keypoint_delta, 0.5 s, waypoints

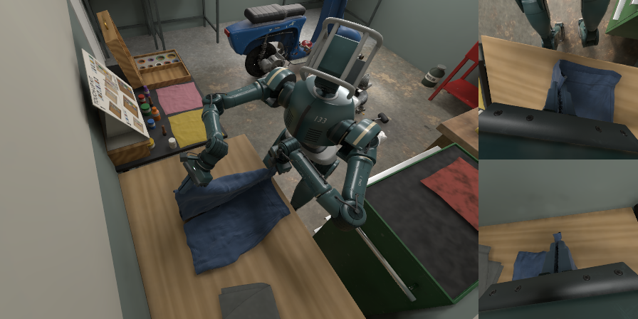R -154 770 423, -58 72 -38, -55 0 84, 3. L 209 858 590, -7 98 20, 39 21 -90, 4. Base. Camera 1818, 5 80 59, 100 -7 0

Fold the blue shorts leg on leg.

R527540457505482470494482473 L510520457515497515518498507 B500500500
